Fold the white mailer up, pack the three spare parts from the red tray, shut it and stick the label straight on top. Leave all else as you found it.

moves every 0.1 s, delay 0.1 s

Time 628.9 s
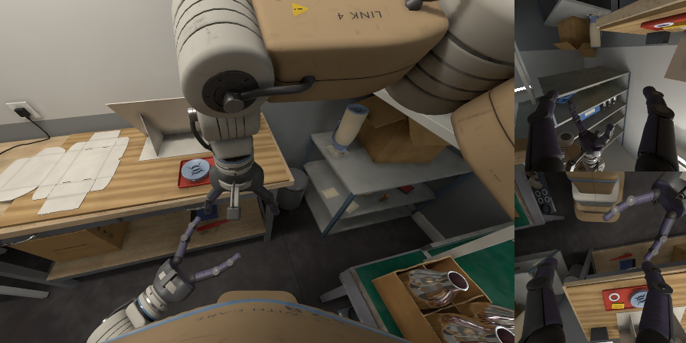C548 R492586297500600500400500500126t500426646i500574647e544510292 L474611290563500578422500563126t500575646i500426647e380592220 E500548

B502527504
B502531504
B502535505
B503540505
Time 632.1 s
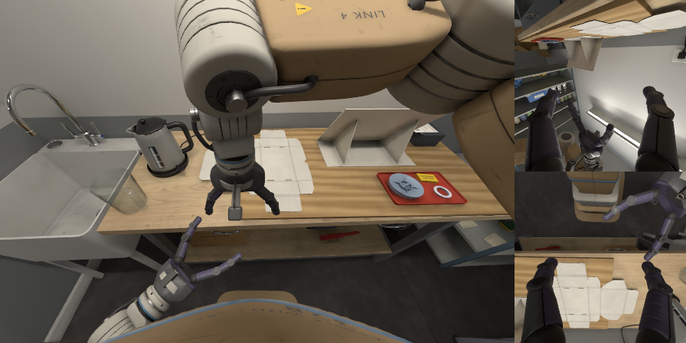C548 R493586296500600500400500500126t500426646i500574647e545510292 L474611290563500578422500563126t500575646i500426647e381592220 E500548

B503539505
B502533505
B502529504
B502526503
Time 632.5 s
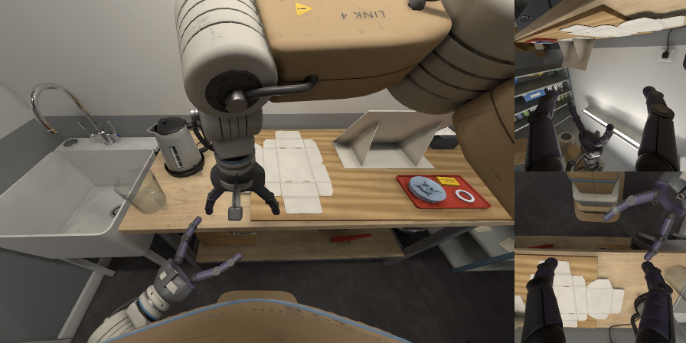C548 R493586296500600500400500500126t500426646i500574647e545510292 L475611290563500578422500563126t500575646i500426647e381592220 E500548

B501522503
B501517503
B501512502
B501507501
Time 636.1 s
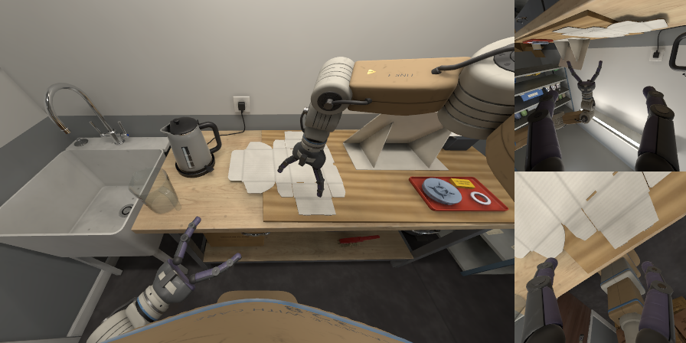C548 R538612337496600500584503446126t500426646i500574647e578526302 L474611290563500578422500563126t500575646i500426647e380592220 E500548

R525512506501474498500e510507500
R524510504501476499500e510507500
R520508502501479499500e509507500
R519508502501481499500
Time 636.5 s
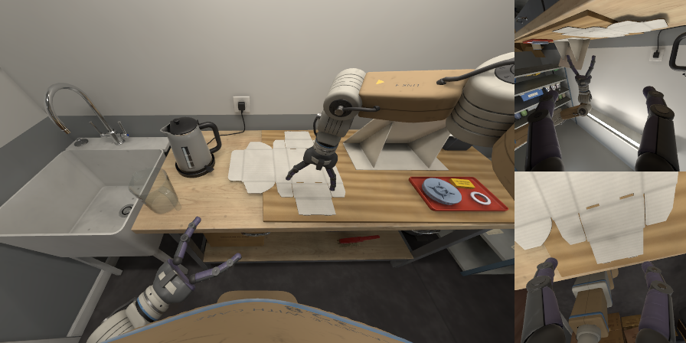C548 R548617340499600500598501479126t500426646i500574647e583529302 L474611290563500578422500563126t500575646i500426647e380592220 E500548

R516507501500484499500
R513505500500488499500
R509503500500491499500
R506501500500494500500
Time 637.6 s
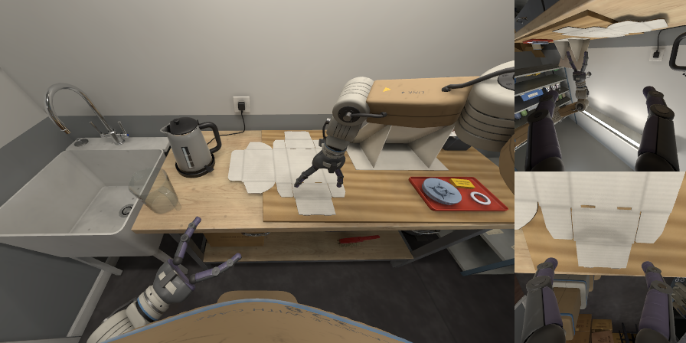C548 R554620341500600500600500500126t500426646i500574647e585529302 L474611290563500578422500563126t500575646i500426647e380592220 E500548

R501498498
hold
hold
R501506499 L502516499t500495500i500505500
R501513499 L504534500
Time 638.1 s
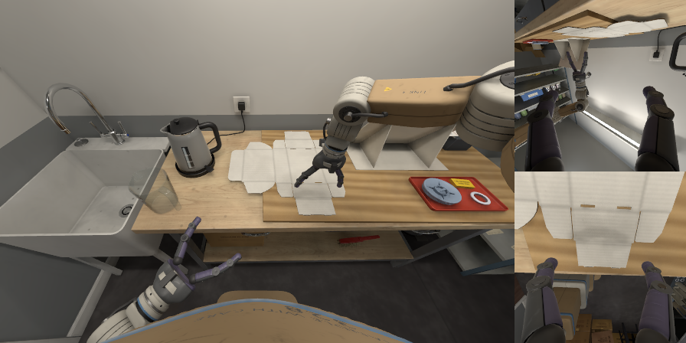C548 R554620340500600500600500500126t500426646i500574647e586530302 L474612290563500578422500563126t500574646i500426647e381593220 E500548

R500516498501500499500 L505541500t500495500i500505500
R500516498 L505541500t500496500i500504500
R501515498 L504538500i500504500
R501513499 L504534500t500497500i500504500
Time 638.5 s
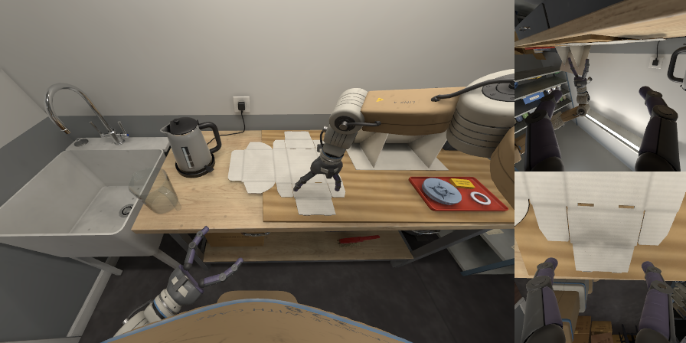C548 R554628340501600500600499500126t500426646i500574647e585534302 L476629290563499578422500563117t500567646i500433647e389599219 E500548

R500509499 L503523499t500497500i500504500
L501511499t500497500i500504500
R501500499 L500503499t500497500i500504500
Lt500497500i500504500
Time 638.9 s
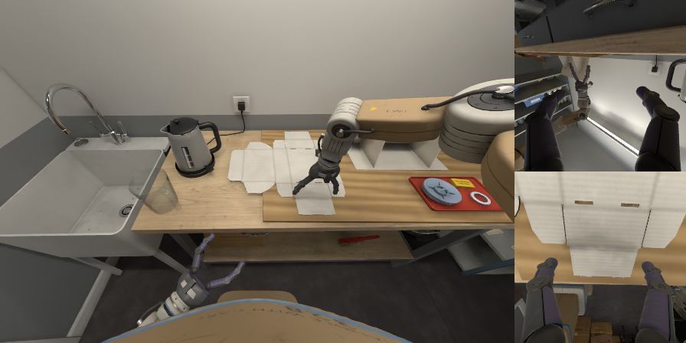C548 R554631340501600500600499500126t500426646i500574647e584536303 L476638290563500578422500563109t500564646i500438647e392601219 E500548

L501499499t500497500i500504500
Lt500497500i500504500
Lt500503500i500504500
Li500504500
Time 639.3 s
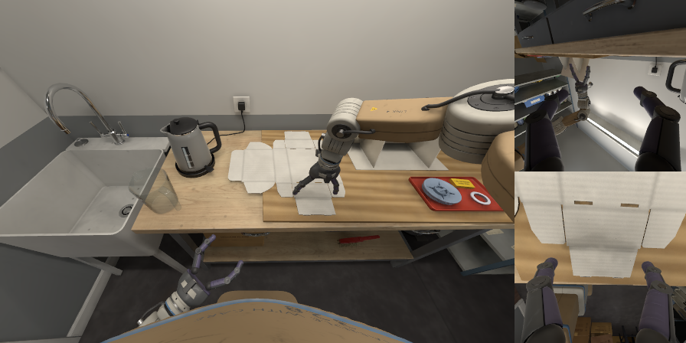C548 R554631340501600500600499500126t500426646i500574647e584536303 L476639290563500578422500563100t500559646i500443647e392601219 E500548

Li500504500
Li500504500
Li500504500
Li500504500
Li500504500
Li500504500
R500499499500499500500 Li500505500
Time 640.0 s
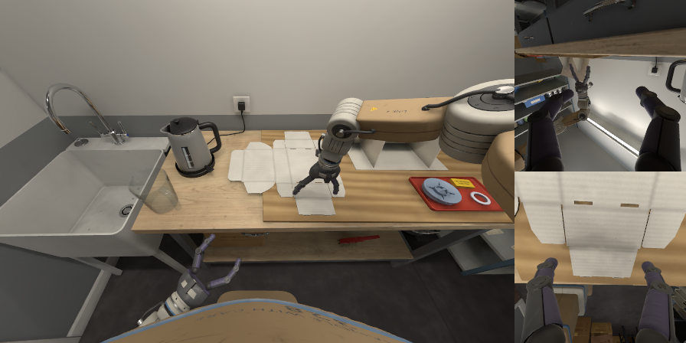C548 R554631340501600500600499500126t500426646i500574647e584536303 L476638290563500578422500563095t500564646i500452647e392601219 E500548

Li500505500
Li500505500
Li500505500
Li500505500
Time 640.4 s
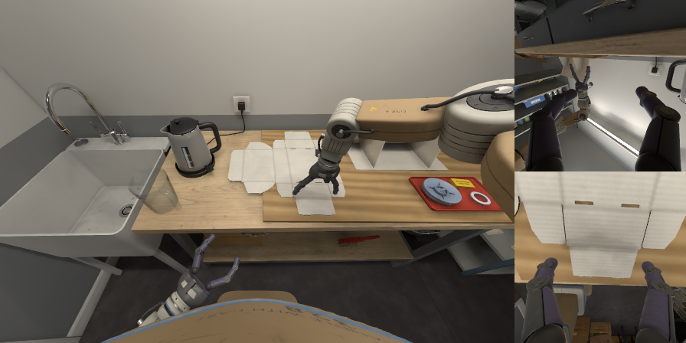C548 R554631340501600500600499501126t500426646i500574647e584536303 L476638290563500578422500563090t500564646i500457647e392601219 E500548

Li500505500
Li500505500
Li500505500
Li500505500
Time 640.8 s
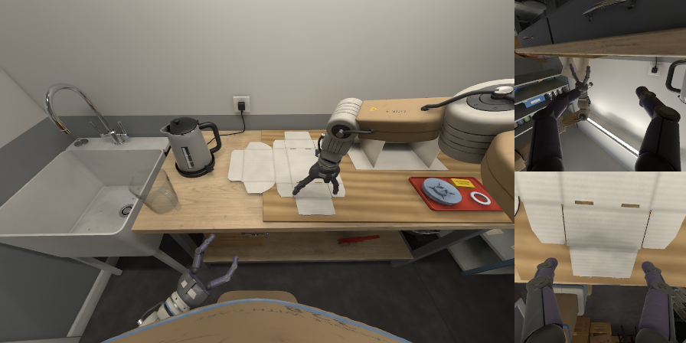C548 R554631340501600500600499501126t500426646i500574647e584536303 L476638290563500578422500563085t500564646i500462647e392601219 E500548

Li500505500
Li500505500
Li500505500
Li500505500
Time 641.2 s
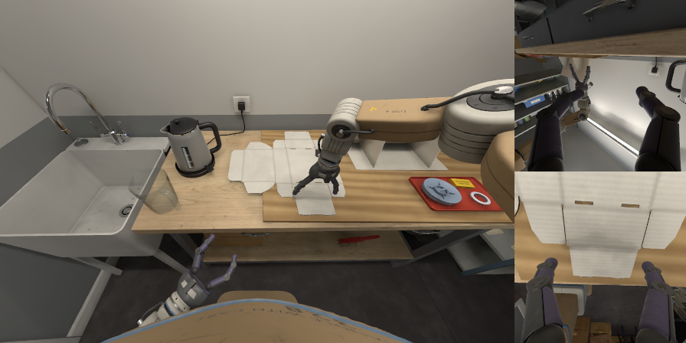C548 R554631340501600500600499501126t500426646i500574647e584536303 L476638290563500578422500563079t500564646i500469647e392601219 E500548

Li500505500
Li500506500
Li500506500
Li500506500
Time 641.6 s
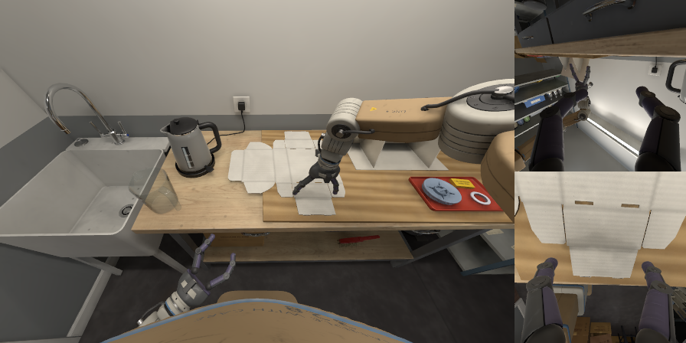C548 R554631340501600500600499501126t500426646i500574647e584536303 L476638290563500578422500563072t500564646i500475647e392601219 E500548

Li500506500
Li500506500
Li500506500
Li500506500
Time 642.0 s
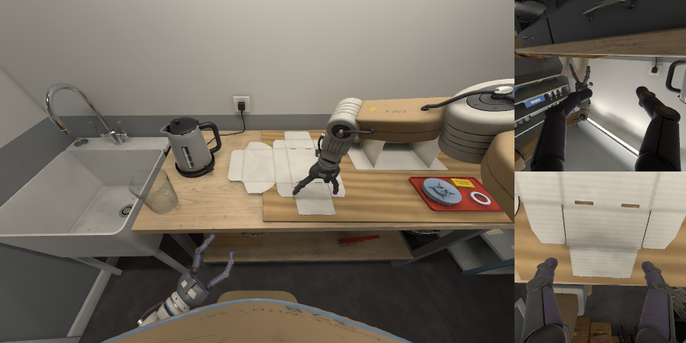C548 R554631340501600500600499501126t500426646i500574647e584536303 L476638290563500578422500563066t500564646i500481647e392601219 E500548

Li500506500
Li500506500
Li500506500
Li500506500
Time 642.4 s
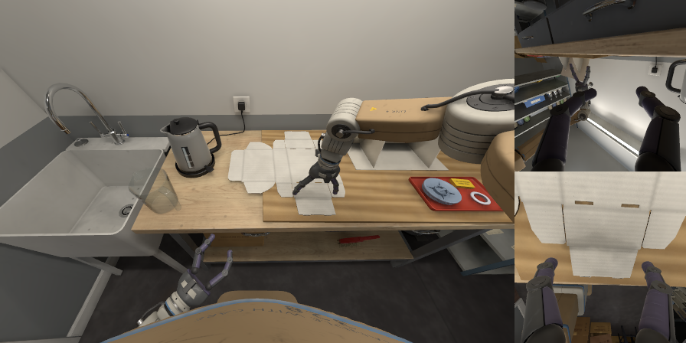C548 R554631340501600500600499501126t500426646i500574647e584536303 L476638290563500578422500563059t500564646i500488647e392601219 E500548

Li500506500
Lt500493500i500503499
Lt500479500i500513493
Lt500487500i500503500
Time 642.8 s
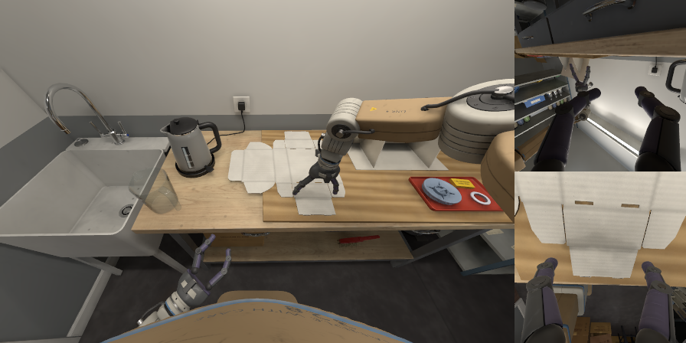C548 R554631340501600500600499501126t500426646i500574647e584536303 L476638290563500578422500563049t500559647i500494646e392601219 E500548

Lt500491499
Lt500495500
Lt500495500
Lt500495500
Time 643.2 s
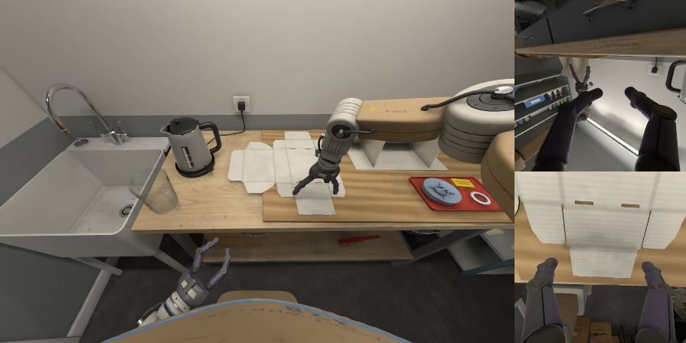C548 R554631340501600500600499501126t500426646i500574647e584536303 L476638290563500578422500563031t500544646i500496647e392601219 E500548

Lt500495500
Lt500495500
Lt500495500
Lt500495500
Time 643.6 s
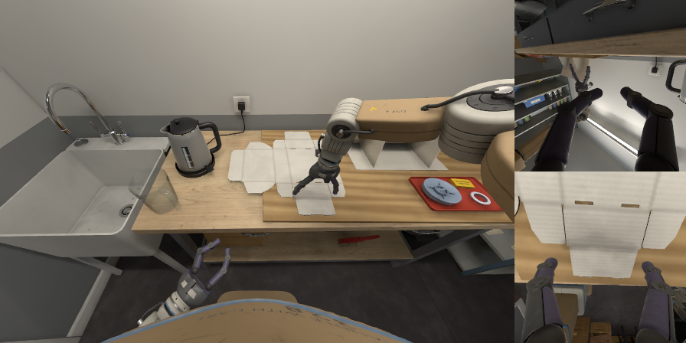C548 R554631340501600500600499501126t500426646i500574647e584536303 L476638290563500578422500563026t500539646i500496647e392601219 E500548

Lt500495500
Lt500495500
Lt500495500
Lt500494500
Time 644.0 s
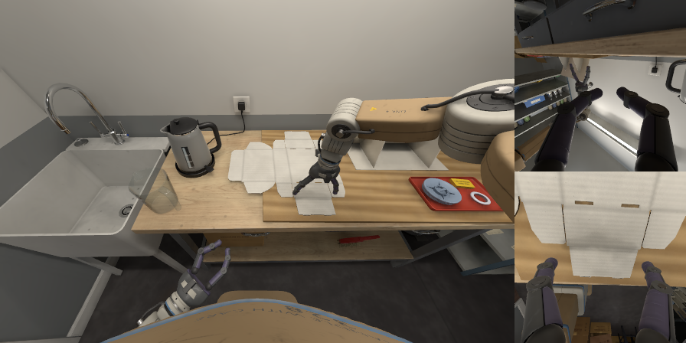C548 R554631340501600500600499501126t500426646i500574647e584536303 L476638290563500578422500563020t500533646i500496647e392601219 E500548

Lt500494500
Lt500494500
Lt500494500
Lt500494500
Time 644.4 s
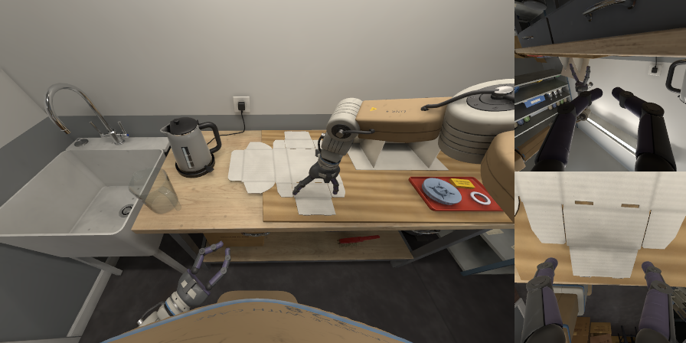C548 R554631340501600500600499501126t500426646i500574647e584536303 L476638290563500578422500563013t500525646i500496647e392601219 E500548

Lt500494500
Lt500494500
Lt500494500
Lt500494500
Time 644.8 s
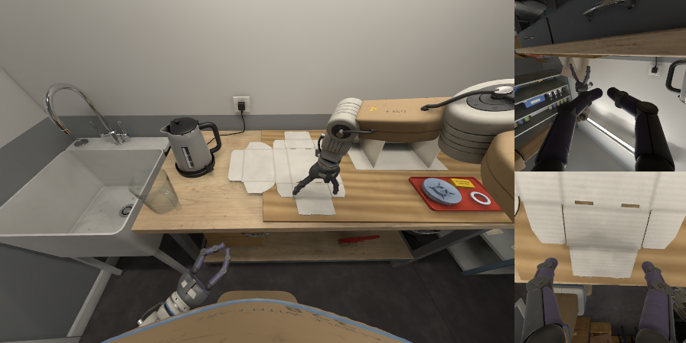C548 R554631340501600500600499501126t500426646i500574647e584536303 L476638290563500578422500563004t500517646i500496647e392601219 E500548

R502504498 Lt500494500
R504512497 Lt500494500
R505517497500501501500 Lt500494500
R505518497 Lt500494500
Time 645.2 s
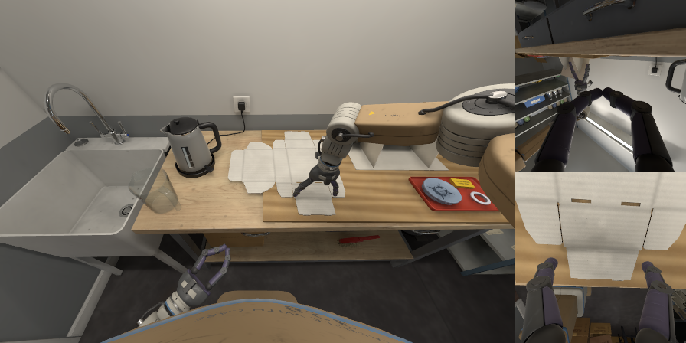C548 R555635340501600500600499501126t500426646i500574647e584538303 L476638290563500578422500563000t500511647i500496647e392601219 E500548

R503514498 Lt500494497i500508496
R502511498 Lt500496498i500506497
R500509498 Li500505497
R500508498 Lt500496498i500506497
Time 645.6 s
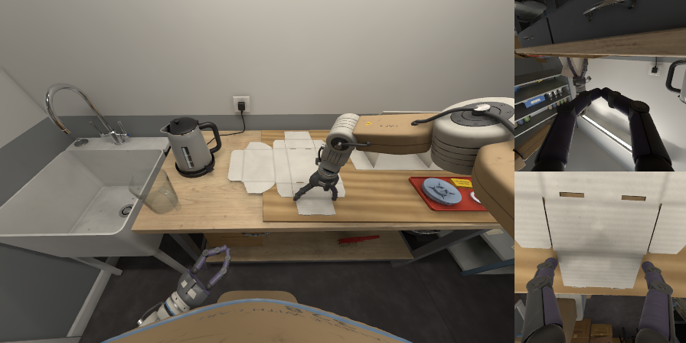C548 R556642339500600500600500500126t500426646i500574647e584543303 L476638290563500578422500563000t500508646i500495647e392601219 E500548

R501505499
Li500505498
Lt500497499
Ri500498501
Rt500503501i500496501
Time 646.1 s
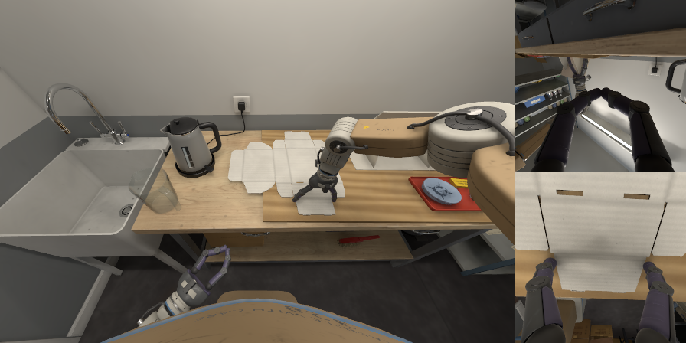C548 R556643340500600500600500500126t500425646i500575646e584544303 L476639290563500578422500563000t500509646i500496646e392601219 E500548

Rt500508503i500488504 Lt500497498
R500501498
hold
Li500504498
hold
Lt500497499
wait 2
R501501488
R501501477
R501501470
R501501469 Lt500498499
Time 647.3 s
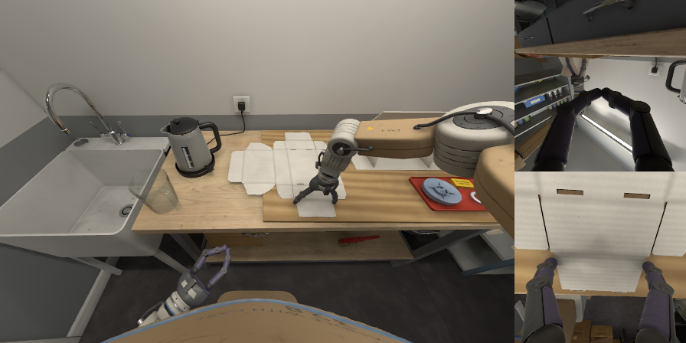C548 R556643336500600501600500500126t500425646i500574646e588543302 L476639290563500578422500563000t500509646i500496646e393601219 E500548

R501501469
R502501470
R501501471
R501501474
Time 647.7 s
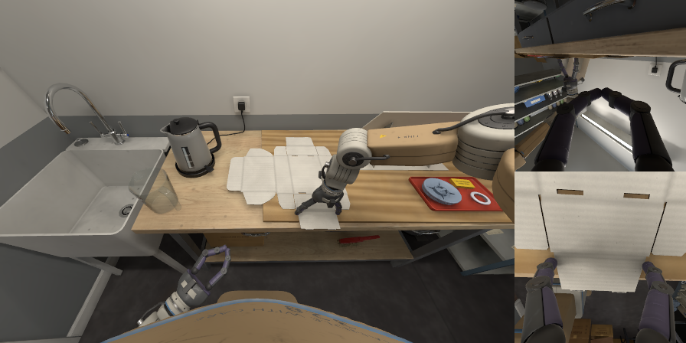C548 R556643325500600501600500500126t500425646i500574646e594543300 L476638290563500578422500563000t500509646i500496646e392601219 E500548

R501501481
R501501488 Li500503498
hold
hold
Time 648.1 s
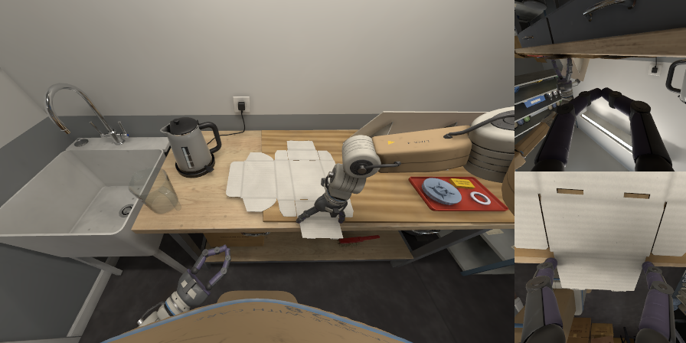C548 R556643318500600501600500500126t500425646i500574646e597543299 L476638290563500578422500563000t500509646i500496646e392601219 E500548

hold
Rt500505502i500492503
Rt500495497i500502499
Rt500486491i500516491
Rt500480486i500524485
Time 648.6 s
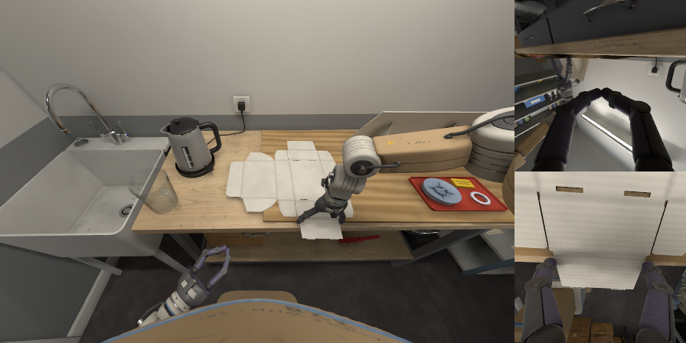C548 R556644317500600500600500500126t500420643i500578645e597543299 L476638290563500578422500563000t500509646i500495646e392601219 E500548

Rt500481486i500525484
Rt500486489
hold
Rt500497497
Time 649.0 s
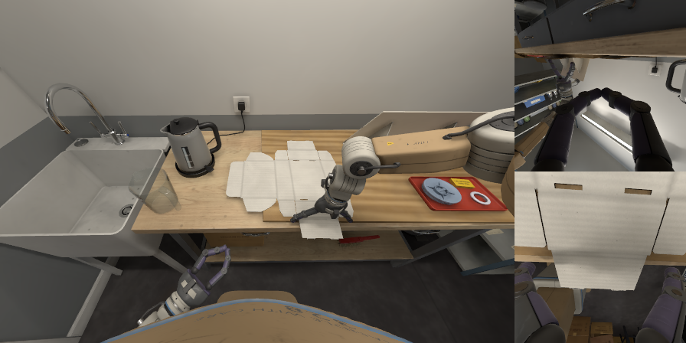C548 R556644317500600500600500500126t500399628i500602629e597543299 L476638290563500578422500563000t500509646i500495646e392601219 E500548

hold
R500501496498500500500t500512509i500487508
R499506490496500500500
R499510485494501500500t500508507 L500499499
R499511484493501500500t500504503i500498500
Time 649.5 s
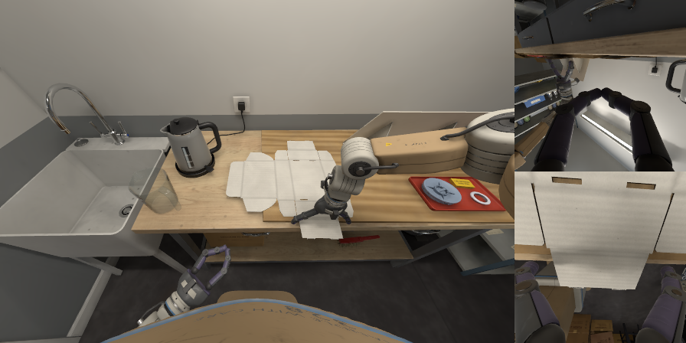C548 R556646314500600496600500500126t500409635i500591636e596546299 L476638290563500578422500563000t500509646i500495646e392601219 E500548

R499508488495501500500t500499499i500496502
R500504493t500503502i500490506
Rt500502502i500497502
Rt500505503i500494503
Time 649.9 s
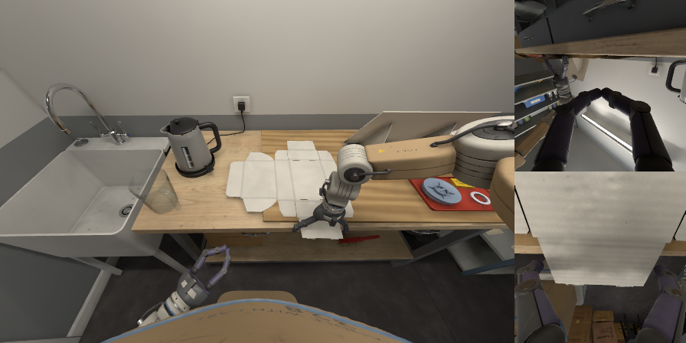C548 R556649310500600490600500499126t500410636i500587638e595548299 L476638290563500578422500563000t500509646i500495646e392601219 E500548

Rt500501501i500503499
Rt500510507i500491506
Rt500510507i500491506
Rt500512506i500488506
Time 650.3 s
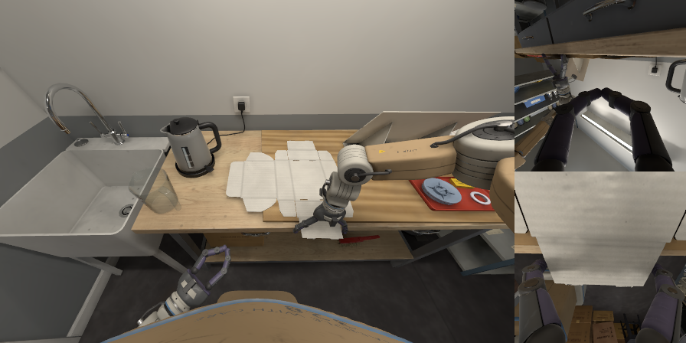C548 R556649310500600490600500499126t500415640i500584641e595548299 L476639290563500578422500563000t500509646i500495646e392601219 E500548

Rt500507502i500499500
Rt500508502i500484505
Rt500517505i500465508
Rt500526507i500450508
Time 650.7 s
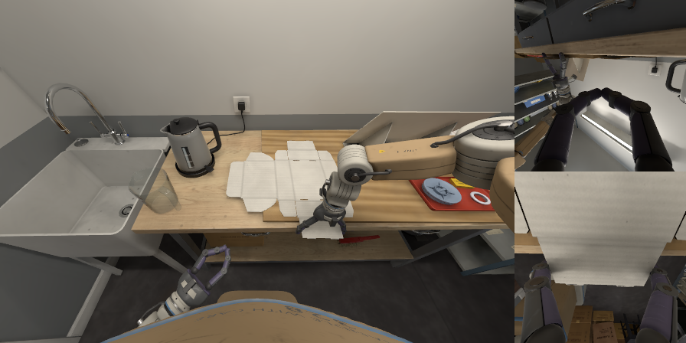C548 R556649310500600490600500499126t500424644i500579644e596548299 L476639290563500578422500563000t500509646i500495646e392601219 E500548

Rt500527507i500453507
Rt500534508i500449507
hold
hold
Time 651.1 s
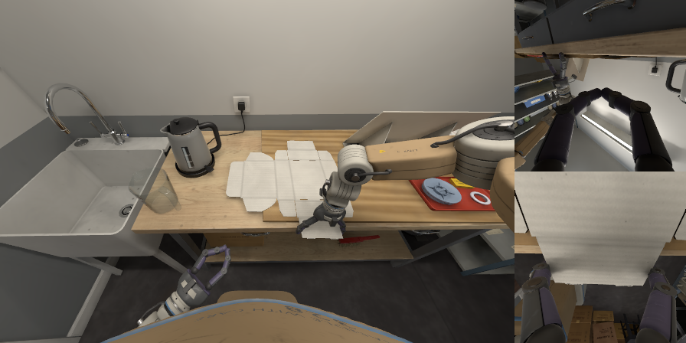C548 R556649310500600490600500499126t500424644i500574645e596548299 L476638290563500578422500563000t500509646i500495646e392601219 E500548

R495498489505499499500 L502505501
R490498478510499499500 L504511504500499500500
R488498472512499500500 L505513505
R488499472513499500500 L505513504
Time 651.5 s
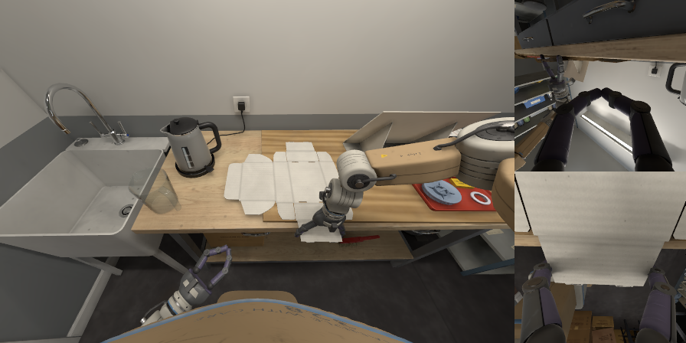C548 R553649305500600500600500499126t500423644i500574645e597549299 L477642292562500578422500562000t500509646i500495646e396604220 E500548

R487500471513499500500 L505514504
R487500472513499500500 L504514505500499500500
R488500473512499500500 L504513505
R489499476511499500500e456510507 L504511504
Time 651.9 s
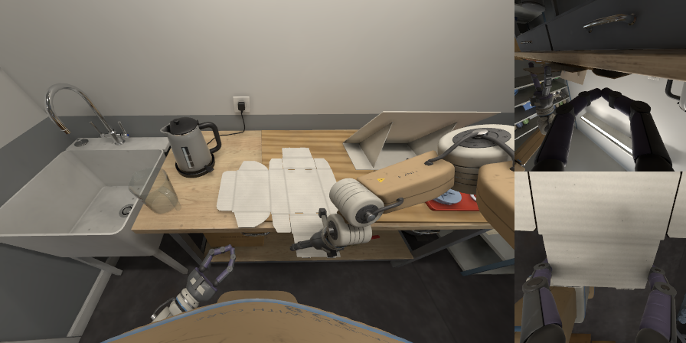C548 R548649295500599517600500500126t500423644i500574645e591552300 L479647294562500579421500562000t500509646i500495646e400606221 E500548

R492499484508499500500e460503506 L503507502
R496499492504499500500e475498503 L501503500
R499499497
hold
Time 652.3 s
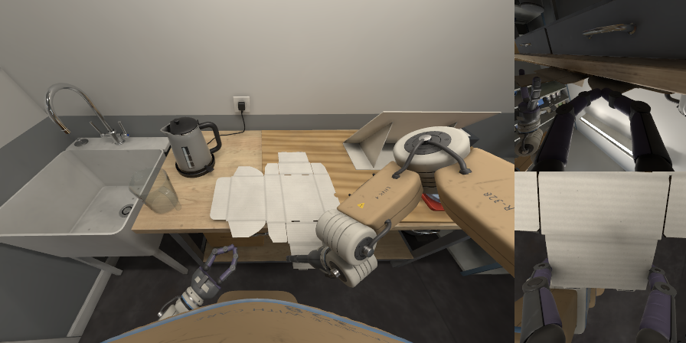C548 R545649289499596528600501502126t500423644i500574645e576554303 L480651295561500579421500561000t500509646i500495646e404608222 E500548

hold
hold
hold
L499499499
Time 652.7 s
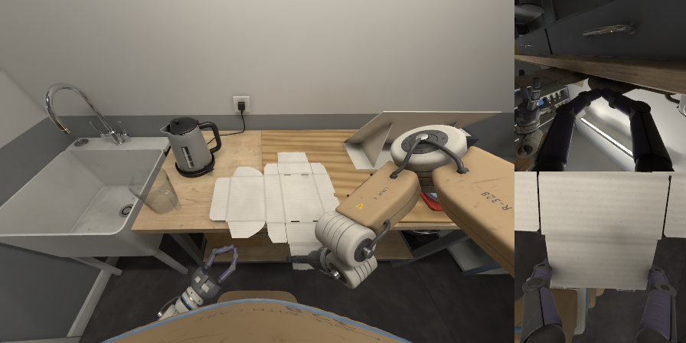C548 R545649289499596528600500502126t500423644i500574645e575554303 L480651295561500579421500561000t500509646i500495646e404608222 E500548

hold
hold
hold
L504498506
L508497514
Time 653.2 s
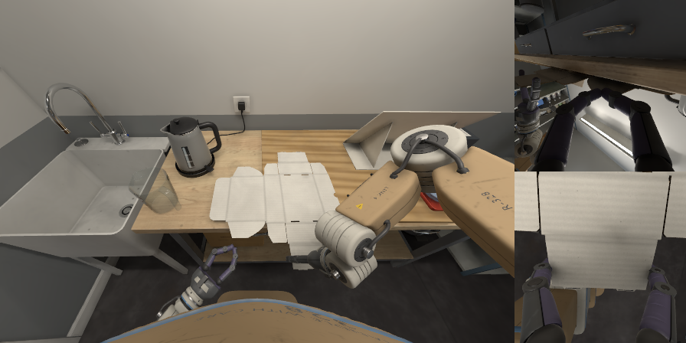C548 R545649289499596528600500502126t500423644i500574645e575554303 L480651295561500579421500561000t500509646i500495646e404608222 E500548

L510497517
L510496517
L510496517500499501500
L509495515500499502500
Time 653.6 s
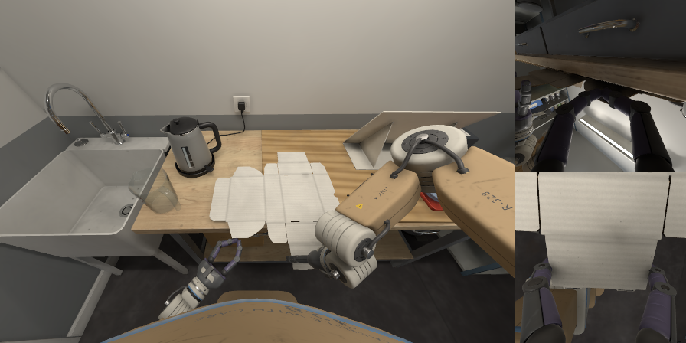C548 R545649289499596528600500502126t500423644i500574645e575554303 L484650302561499579421500561000t500509646i500495646e406609226 E500548

L506485512502500508500
L503476507504500514500
L503472507506500517500
L505474509508500517500
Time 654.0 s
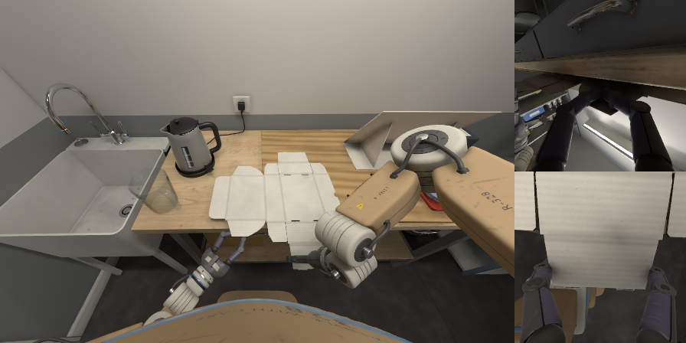C548 R545649289499596528600500502126t500423644i500574645e576554303 L486644308560505580421486560000t500509646i500495646e402608230 E500548

L508476511509499517500
L509478512510499516500t500498499
L512480511510499516500
L513481510510500516500e508502515
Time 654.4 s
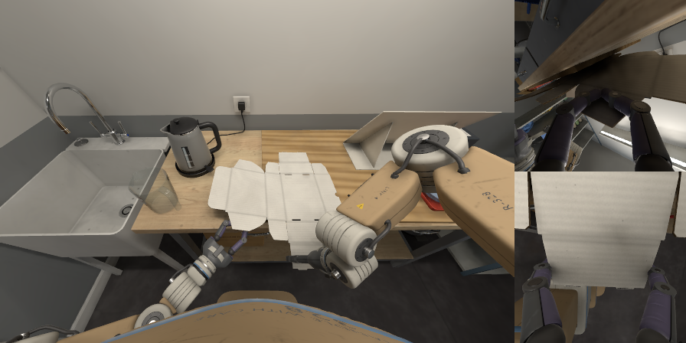C548 R545649289499596528600501501126t500423644i500574645e576554303 L489635312558509581427463557000t500509646i500495646e402607234 E500548

R500499498 L515483509510501516500
L517484508510501516500
L518484507510502516500
L519484507510502516500t500494497i500510495
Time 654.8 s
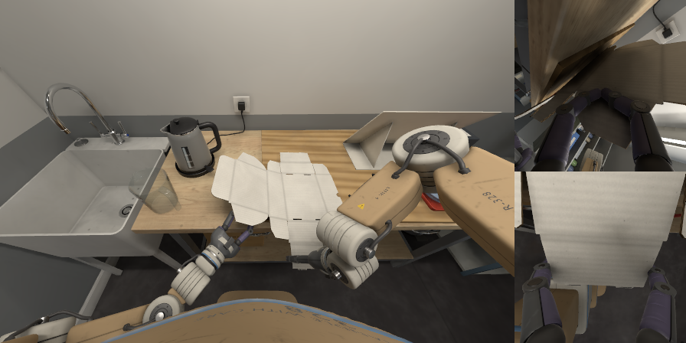C548 R545649288498596528600502501126t500423644i500575645e576554303 L495629317556511582439438550000t500509645i500495646e406609239 E500548

L518485508510501516500t500492496i500513494
L518485508510502516500t500489494i500517490
L519485506509502517500t500496498i500508496
L519486505508502517500t500501500i500502499
